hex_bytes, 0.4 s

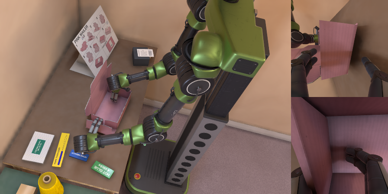R 4 1355 1025, 0 100 3, -23 3 -97, 47, tips 0 -42 145, 12 24 144, -12 22 144. L -82 1285 734, 27 40 87, -12 91 -39, 112, tips 0 65 146, 12 -64 147, -12 -64 146. Base. Camera 1372, 11 79 61, 99 -14 0

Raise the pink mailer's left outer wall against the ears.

8008008008008008009008008008008008008008008008007FE7FA8198217FE8011CB800800800800800800800800800800800800
